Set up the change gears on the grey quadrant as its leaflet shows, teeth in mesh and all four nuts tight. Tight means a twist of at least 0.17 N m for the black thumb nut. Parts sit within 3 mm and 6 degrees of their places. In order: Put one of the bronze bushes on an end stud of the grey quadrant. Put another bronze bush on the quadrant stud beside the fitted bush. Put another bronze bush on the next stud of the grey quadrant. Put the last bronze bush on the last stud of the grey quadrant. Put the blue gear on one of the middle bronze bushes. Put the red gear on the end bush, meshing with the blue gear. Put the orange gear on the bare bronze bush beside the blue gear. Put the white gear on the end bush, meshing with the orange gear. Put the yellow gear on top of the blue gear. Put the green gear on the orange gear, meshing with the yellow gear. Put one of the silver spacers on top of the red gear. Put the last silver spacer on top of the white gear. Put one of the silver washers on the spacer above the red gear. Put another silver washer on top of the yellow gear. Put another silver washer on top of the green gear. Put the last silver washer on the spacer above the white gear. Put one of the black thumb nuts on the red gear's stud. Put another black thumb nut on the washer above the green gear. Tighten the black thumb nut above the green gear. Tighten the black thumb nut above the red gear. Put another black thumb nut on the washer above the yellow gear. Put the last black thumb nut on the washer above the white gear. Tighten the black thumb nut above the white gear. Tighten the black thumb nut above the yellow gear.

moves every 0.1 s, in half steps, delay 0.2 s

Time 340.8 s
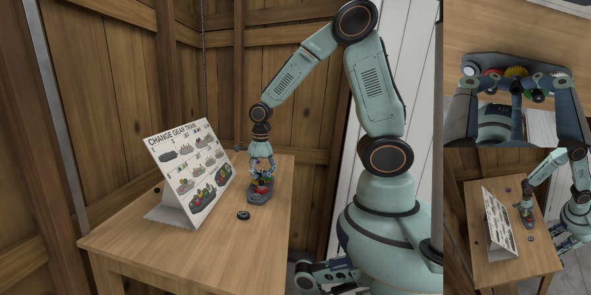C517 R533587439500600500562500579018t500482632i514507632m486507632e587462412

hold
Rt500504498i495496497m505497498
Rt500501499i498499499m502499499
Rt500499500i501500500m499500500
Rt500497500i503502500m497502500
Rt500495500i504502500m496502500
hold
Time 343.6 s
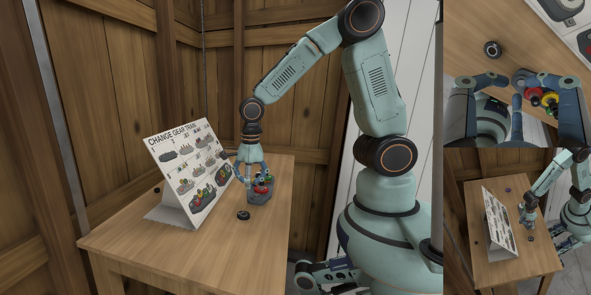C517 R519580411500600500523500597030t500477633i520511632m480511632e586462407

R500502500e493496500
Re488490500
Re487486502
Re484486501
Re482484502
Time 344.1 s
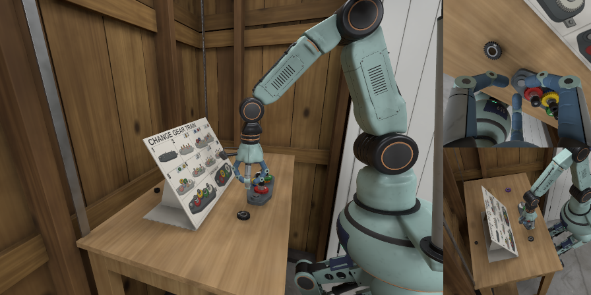C517 R519580411500600500523500597030t500477633i520511632m480511632e585460407

Re479480501
Re477478501
R500502500e472476501
Re471474502
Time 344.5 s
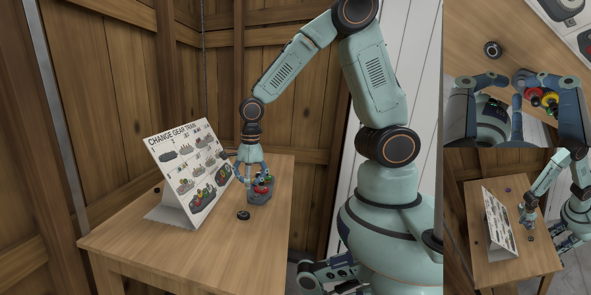C517 R519580411500600500523500597030t500477633i520511632m480511632e580455407

Re468474502
Re466474503
Re466474503
Re464474504
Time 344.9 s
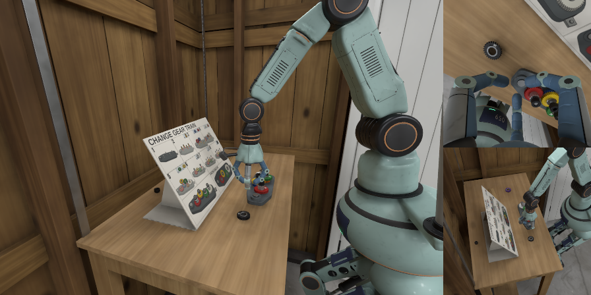C517 R519581410500600500523500597030t500477633i520511632m480511632e574450407

Re462474503
R500500500500500500500e459474503
Re457474504
Re456474502
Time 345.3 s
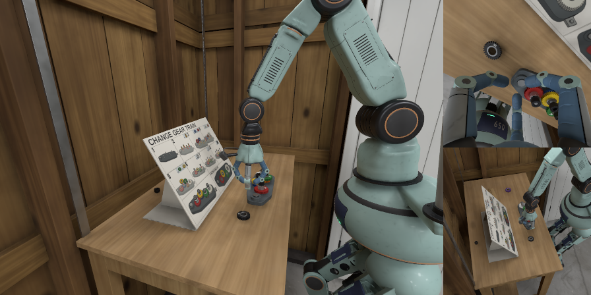C517 R519581411500600500523500597030t500477633i520511632m480511632e566444408

Re459478503
Re463480502
Re468484502
R500498500e472486501
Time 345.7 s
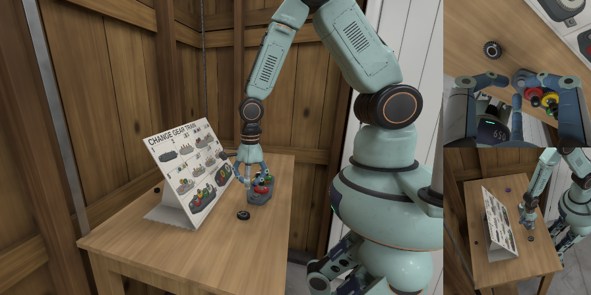C517 R519581411500600500523500597030t500477633i520511632m480511632e557439409

Re477488501
R500498500e481490500
Re488492500
R500498500
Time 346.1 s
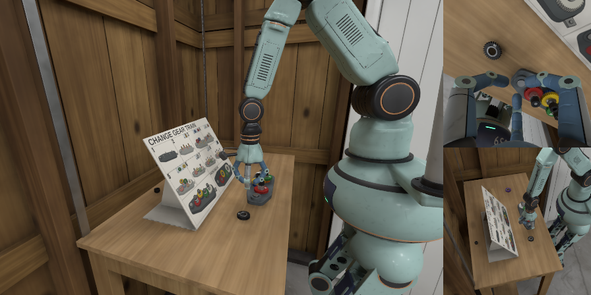C517 R519581410500600500523500597030t500477633i520511632m480511632e551437409

hold
hold
hold
hold
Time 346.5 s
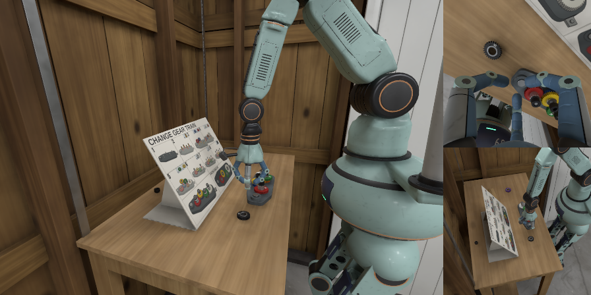C517 R520581410500600500523500597030t500477633i520511632m480511632e550436409

hold
B501502500
B502506500
B505512500
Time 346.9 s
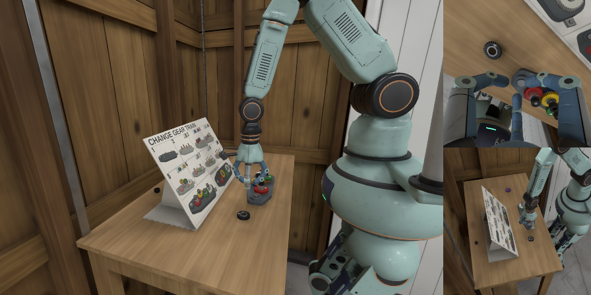C517 R519580410500600500523500597030t500477633i520511632m480511632e550436408

B509519500
B512525500
B513530500
B514533500
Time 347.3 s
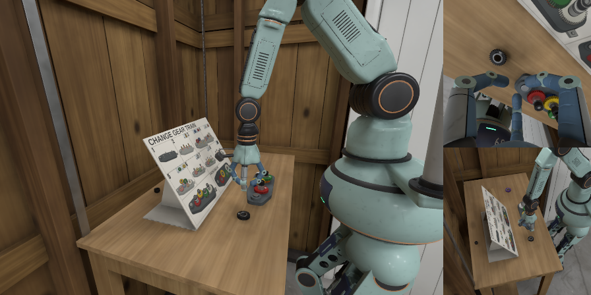C517 R514580405500600500523500597030t500477633i520511632m480511632e545436403

B515534500
B515534500
B515533500
B513529500
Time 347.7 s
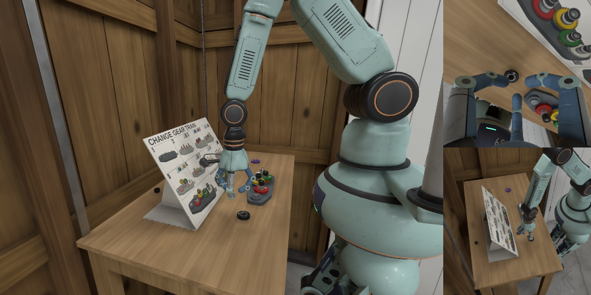C517 R503580393500600500523500597030t500477633i520511632m480511632e534436391

B511525500
B508519500
B506513500
hold
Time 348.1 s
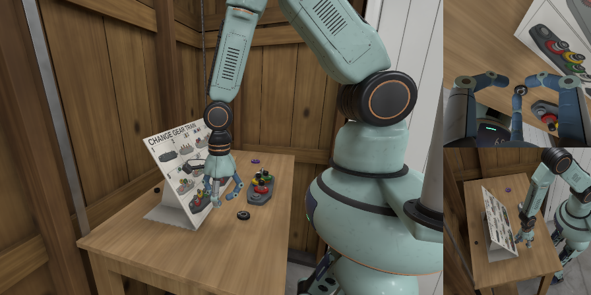C517 R494580384500600500523500597030t500477633i520511632m480511632e526436382

hold
hold
hold
hold
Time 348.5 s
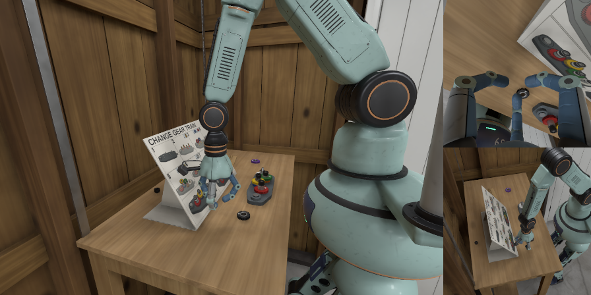C517 R493580383500600500523500597030t500477633i520511632m480511632e525436381

R499480498500492500500
R500456500500486500500
R501430502500482500500
R499410503500482500500
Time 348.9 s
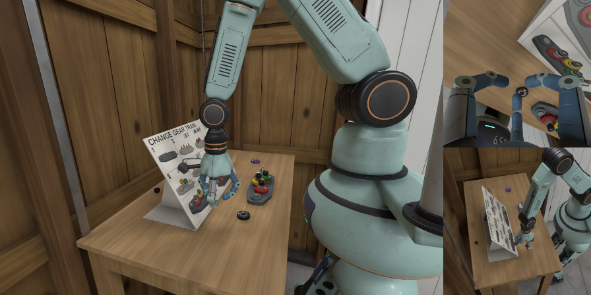C517 R493576383500600500518500598030t500477633i520511632m480511632e528433381

R497398502500482500500
R493394504499482498500
R489392509499482498500
R484396513502484499500
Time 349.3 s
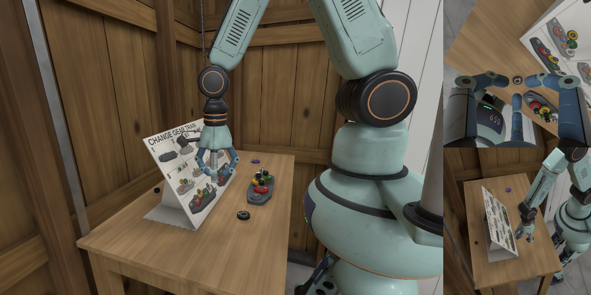C517 R492555384499600500504500600030t500477633i520511632m480511632e546423380

R478396517502484499500
R472398523499482498500
R461408535499482498500
R448418545502482499500
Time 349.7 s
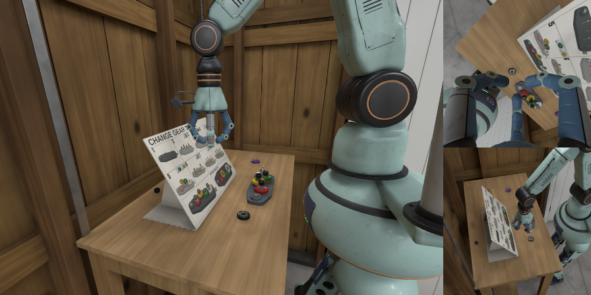C517 R488532387499600500491500600030t500477633i520511632m480511632e559418379

R433442555502482499500
R424466564500482500500
R417486571500484500500
R417496573502484499500
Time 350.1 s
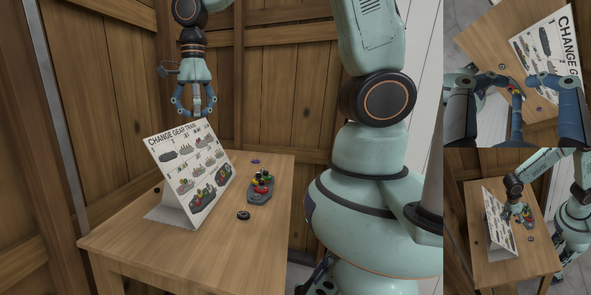C517 R475519399500600500478500598030t500477633i520511632m480511632e553420382

R417500573502482499500
R417502571501482502500
R419504570501482502500
R419510570501482502500
